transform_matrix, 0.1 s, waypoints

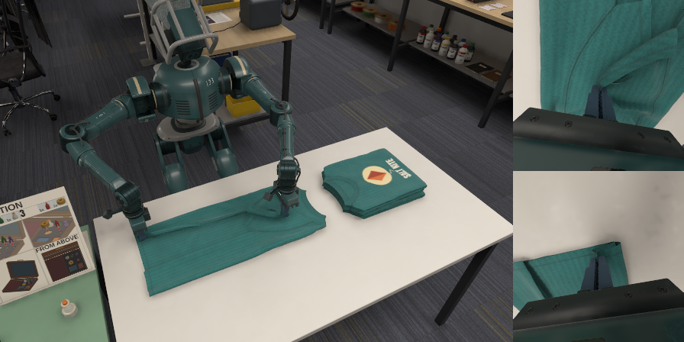R 497 -363 31, -1 1 -100, -100 0 1, 4. L 630 141 46, -1 0 -100, -100 0 1, 3. Base. Camera 1448 -354 1084, -68 32 -66, 43 90 -1
right matrix: 0.001 -1.000 -0.008 0.497 -1.000 -0.001 0.007 -0.363 -0.007 0.008 -1.000 0.031; gripper: 0.004
left matrix: -0.003 -1.000 -0.006 0.630 -1.000 0.003 -0.005 0.141 0.005 0.006 -1.000 0.046; gripper: 0.003
base: 0.000 0.000 0.000

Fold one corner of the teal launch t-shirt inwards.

right matrix: 0.005 -1.000 -0.003 0.498 -1.000 -0.005 0.005 -0.362 -0.005 0.003 -1.000 0.028; gripper: 0.000
left matrix: -0.004 -1.000 -0.003 0.634 -1.000 0.004 0.002 0.142 -0.002 0.003 -1.000 0.032; gripper: 0.005
